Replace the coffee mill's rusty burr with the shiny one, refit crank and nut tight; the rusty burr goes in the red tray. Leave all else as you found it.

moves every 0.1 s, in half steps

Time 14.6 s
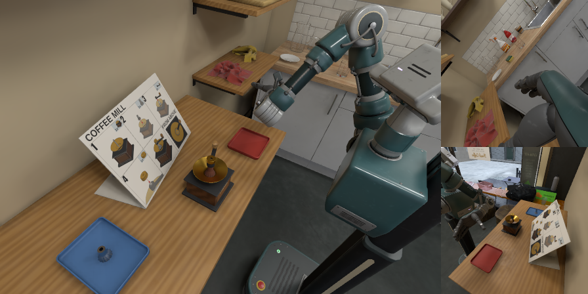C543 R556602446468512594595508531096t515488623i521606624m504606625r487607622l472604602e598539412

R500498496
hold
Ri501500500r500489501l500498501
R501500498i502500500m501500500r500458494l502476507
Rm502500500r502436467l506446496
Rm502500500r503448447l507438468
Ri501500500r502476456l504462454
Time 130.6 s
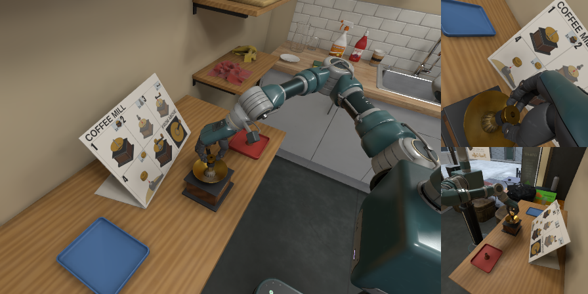C543 R506630372500600504400500493022t514527624i523565625m506564625r490543556l478541551e599577419

R501500498500522500500
R501502498500548500500
R500502496501578498500
R499502497501600498500
R499502497501612498500e408472463
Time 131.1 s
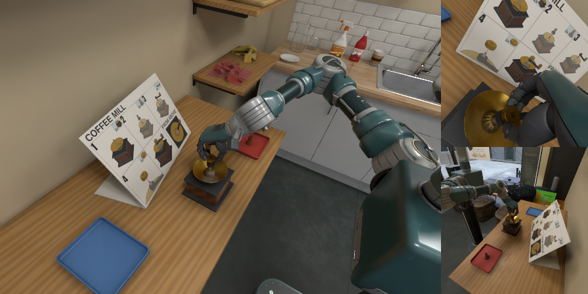C543 R506630372502600503412501548022t514527624i523565625m506564625r490543556l478541551e590574416

R501502498502616501500
R501502498503616499500
R501502498501616498500e409470441
R501502498501614498500e420436426
R501500498501614498500e431414414
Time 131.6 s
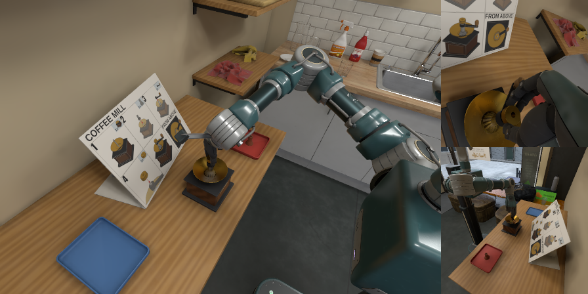C543 R506631372504600501492500600022t513527624i523565625m506564625r490543556l478541551e568565402

R501500498501616498500e440426415
R501500498500616500500t503513497m500492497e450454427
R501500498500616500500
R502500497500614500500e467518474
R502502497500614500500
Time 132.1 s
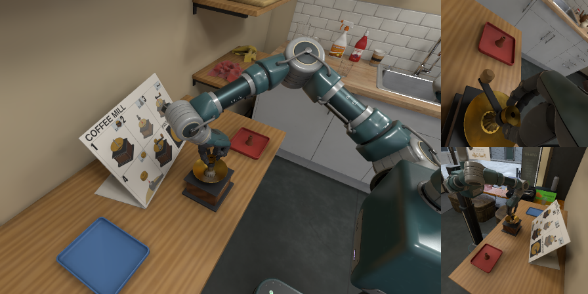C543 R506631372503600498580499560022t513527624i523565625m506564625r490543556l478541551e557557388

R502500497500614500500
R502502497500614500500
R502502497499614502500e508524523
R502502497499614502500
R501500498499614502500
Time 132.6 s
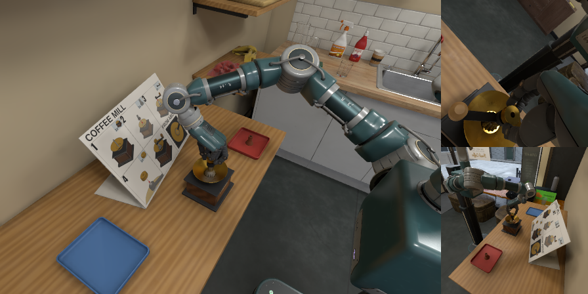C543 R506631372500600497594499466022t514527624i523565625m506563625r490543556l478541551e557562391

R501502498499614502500
R501502498499614502500
R501500498499614502500
R501500498499616502500
R501502498499616502500
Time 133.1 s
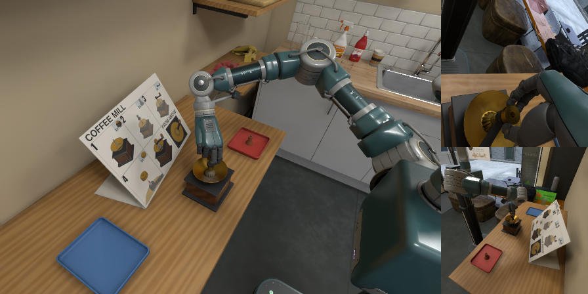C543 R506631372498600499523500403022t514527624i523565625m506564625r490543556l478541551e573562405

R501502498499614502500e594490545
R501502498499614502500e595492539
R501500498501614503500e587476522
R502500497501614503500
R501500494501606503500
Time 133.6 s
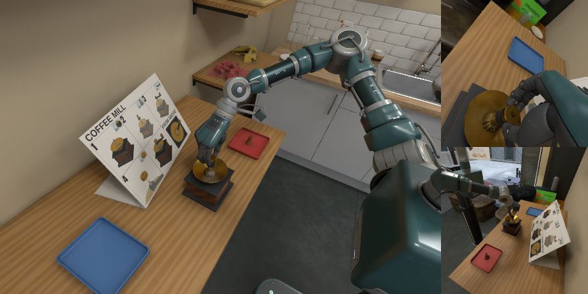C543 R506631372499600502431501428022t514527624i523565625m506564625r490543556l478541551e594554411

R500500496501570503500
R502500497
R502500497t503514497
hold
hold
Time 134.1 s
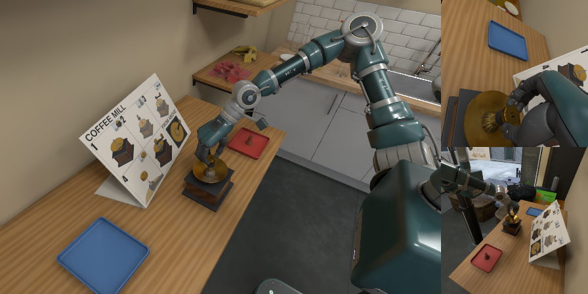C543 R506631372498600503417500444022t514527624i523565625m506564625r490543556l478541551e596544405

R502500497498498499500t501507499i500497500m500496499
R502498497497496498500t499500500i500499500m500499500
R502498497498492496500t500499500i500501500m500501500
R502498497498482496500t500498500i500502500m500502500e501542526
R502500497498458496500i500502499m500502499e497582545
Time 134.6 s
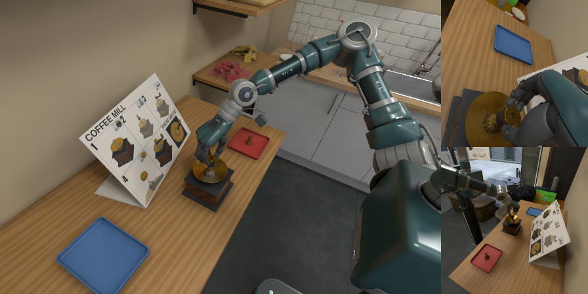C543 R506631372501600501423501436026t514525624i524567625m506566626r490543556l478541551e596548408

R500500500498434499500t500498500i500502500m500502500e486602545
R501502503500410500500
R499500497500392500500t500499500m500501500
R501500494500382500500
R501498494500380500500
